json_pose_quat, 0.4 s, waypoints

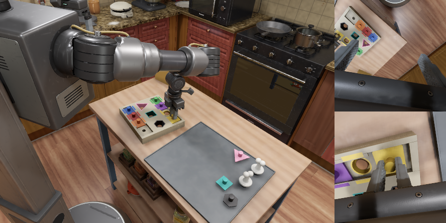R 509 -311 52, 0 0 -100, -58 -81 0, 19. L 315 15 490, 0 0 -100, 0 100 0, 110. Base. Camera -353 -615 832, 72 28 -64, 38 -92 2
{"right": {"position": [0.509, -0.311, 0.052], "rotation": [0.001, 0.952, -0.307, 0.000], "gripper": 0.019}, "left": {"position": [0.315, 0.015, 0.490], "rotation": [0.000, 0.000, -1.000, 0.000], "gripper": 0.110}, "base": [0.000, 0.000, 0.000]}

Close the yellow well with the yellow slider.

{"right": {"position": [0.519, -0.296, 0.052], "gripper": 0.000}}
